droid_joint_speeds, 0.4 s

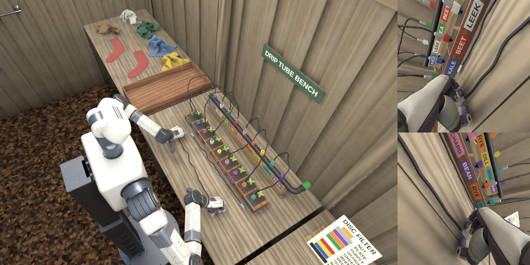R joints 11 45 -58 119 -16 -85 53, 408 -254 819, 7 -47 -88, 100 5 5, 11, tips 16 29 106, 17 66 108, 6 43 74, -10 41 66, -21 39 59. L joints 28 57 -74 115 -6 -76 65, 441 318 819, 7 46 -88, -100 5 -6, 11, tips 17 -29 106, 17 -65 108, 6 -44 75, -10 -40 66, -22 -40 60. Torso joints 785. Base. Camera 78 -638 2204, 29 53 -80, 87 -49 -1

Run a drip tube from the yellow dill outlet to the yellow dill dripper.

[0.00, 0.01, 0.00, 0.00, 0.01, 0.01, 0.00, 0.95, 0.002, 0.013, -0.001, 0.003, -0.013, -0.001, 0.000, 0.000, 0.000, 0.000, 0.000, 0.000, 0.000, 0.000, 0.000, 0.00, 0.00, 0.00, -0.01, 0.01, 0.01, -0.01, 0.96, 0.001, -0.013, 0.001, 0.003, 0.012, 0.000, 0.000, 0.000, 0.000, 0.000, 0.000, 0.000, 0.000, 0.000, 0.000, -0.001, 0.000, 0.000, 0.000]
